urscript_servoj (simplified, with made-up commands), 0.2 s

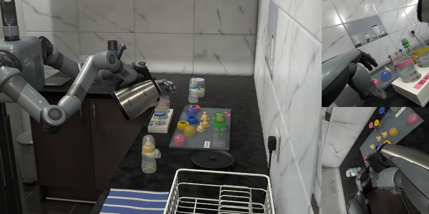R joints 44 22 -42 115 40 -64 146, 553 161 296, 7 99 -8, 65 -11 -75, 0, tips 38 73 97, 23 39 103, 6 35 70, -13 34 64. L joints 27 43 10 54 110 -59 -70, 692 427 86, 50 -50 -71, -67 29 -68, 68, tips 16 -4 123, 27 -88 125, 6 -89 125, -13 -40 67. Torso joints 719. Base. Camera 836 -1664 727, -8 94 -32, 100 8 -1
right: servoj([0.7743, 0.3846, -0.7388, 2.0128, 0.6907, -1.1170, 2.5479])
right: rq_move(255)
right: set_thumb([0.038, 0.073, 0.097])
right: set_index([0.023, 0.039, 0.103])
right: set_middle([0.006, 0.035, 0.070])
right: set_ring([-0.013, 0.034, 0.064])
left: servoj([0.4749, 0.7418, 0.1733, 0.9453, 1.9280, -1.0240, -1.2139])
left: rq_move(74)
left: set_thumb([0.016, -0.004, 0.123])
left: set_index([0.027, -0.088, 0.125])
left: set_middle([0.006, -0.089, 0.125])
left: set_ring([-0.013, -0.040, 0.067])
set_torso([0.719])
set_base([0.000, 0.000, 0.0000])

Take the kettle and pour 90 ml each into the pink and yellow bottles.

right: servoj([0.7966, 0.3849, -0.7362, 2.0111, 0.7078, -1.1520, 2.5549])
right: set_thumb([0.035, 0.084, 0.084])
right: set_index([0.022, 0.032, 0.098])
right: set_middle([0.006, 0.037, 0.068])
right: set_ring([-0.013, 0.035, 0.058])
left: servoj([0.4676, 0.7427, 0.1745, 0.9564, 1.9294, -1.0219, -1.2103])
left: set_thumb([0.016, -0.004, 0.124])
left: set_index([0.028, -0.089, 0.125])
left: set_ring([-0.013, -0.040, 0.066])
